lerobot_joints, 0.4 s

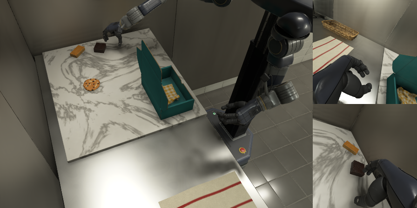R joints 54 79 -93 77 36 -75 82, 605 -421 76, 8 -9 -99, 63 -77 12, 69, tips 15 5 125, 24 88 125, 7 89 125, -10 40 66, -21 39 60. L joints 91 10 -38 129 59 -94 34, 391 294 171, 43 -70 -57, -82 -56 7, 23, tips 15 -28 124, 24 -66 125, 6 -66 125, -10 -41 66, -22 -39 60. Torso joints 651. Base. Camera 914 749 986, -29 -57 -77, -90 43 2
{"right_j1.pos": 54.5, "right_j2.pos": 78.5, "right_j3.pos": -92.7, "right_j4.pos": 77.0, "right_j5.pos": 35.6, "right_j6.pos": -74.5, "right_j7.pos": 82.1, "right_grip.pos": 71, "right_thumb_x.pos": 14.8, "right_thumb_y.pos": 5.0, "right_thumb_z.pos": 124.7, "right_index_x.pos": 23.6, "right_index_y.pos": 88.4, "right_index_z.pos": 125.2, "right_middle_x.pos": 6.6, "right_middle_y.pos": 88.6, "right_middle_z.pos": 125.4, "right_ring_x.pos": -9.8, "right_ring_y.pos": 40.0, "right_ring_z.pos": 66.2, "right_little_x.pos": -21.4, "right_little_y.pos": 38.8, "right_little_z.pos": 59.6, "left_j1.pos": 91.1, "left_j2.pos": 9.7, "left_j3.pos": -38.4, "left_j4.pos": 129.5, "left_j5.pos": 58.7, "left_j6.pos": -94.3, "left_j7.pos": 33.6, "left_grip.pos": 23, "left_thumb_x.pos": 15.2, "left_thumb_y.pos": -28.2, "left_thumb_z.pos": 124.2, "left_index_x.pos": 23.8, "left_index_y.pos": -65.6, "left_index_z.pos": 125.2, "left_middle_x.pos": 6.2, "left_middle_y.pos": -65.8, "left_middle_z.pos": 125.2, "left_ring_x.pos": -9.9, "left_ring_y.pos": -40.5, "left_ring_z.pos": 65.7, "left_little_x.pos": -21.5, "left_little_y.pos": -38.8, "left_little_z.pos": 59.6, "t1.pos": 650.6, "forward.pos": 0.0, "left.pos": 0.0, "turn_left.pos": 0.0}

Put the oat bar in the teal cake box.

{"right_j1.pos": 54.2, "right_j2.pos": 78.3, "right_j3.pos": -92.7, "right_j4.pos": 74.7, "right_j5.pos": 35.2, "right_j6.pos": -74.3, "right_j7.pos": 81.8, "right_grip.pos": 71, "right_thumb_x.pos": 14.8, "right_thumb_y.pos": 5.0, "right_thumb_z.pos": 124.8, "right_index_x.pos": 23.5, "right_index_y.pos": 88.6, "right_index_z.pos": 125.2, "right_middle_x.pos": 6.5, "right_middle_y.pos": 88.7, "right_middle_z.pos": 125.5, "right_ring_x.pos": -9.8, "right_ring_y.pos": 40.1, "right_ring_z.pos": 66.2, "right_little_x.pos": -21.2, "right_little_y.pos": 38.8, "right_little_z.pos": 59.7, "left_j1.pos": 91.3, "left_j2.pos": 9.9, "left_j3.pos": -37.2, "left_j4.pos": 129.0, "left_j5.pos": 59.2, "left_j6.pos": -94.8, "left_j7.pos": 34.3, "left_grip.pos": 24, "left_thumb_x.pos": 15.1, "left_thumb_y.pos": -27.7, "left_thumb_z.pos": 124.2, "left_index_x.pos": 24.0, "left_index_y.pos": -66.1, "left_index_z.pos": 125.5, "left_middle_x.pos": 6.2, "left_middle_y.pos": -65.7, "left_middle_z.pos": 125.1, "left_ring_x.pos": -9.9, "left_ring_y.pos": -40.6, "left_ring_z.pos": 65.8, "left_little_x.pos": -21.0, "left_little_y.pos": -39.6, "left_little_z.pos": 59.0, "t1.pos": 650.6, "forward.pos": -0.1, "left.pos": -0.1, "turn_left.pos": 0.0}
